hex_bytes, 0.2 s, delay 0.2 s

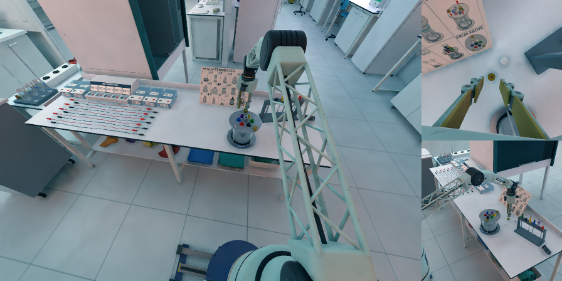R 250 775 968, 0 100 -3, 79 -1 -61, 50. Base. Camera 865, 0 78 63, 100 0 0

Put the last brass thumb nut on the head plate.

7FF7FD833800800800B6C800800800
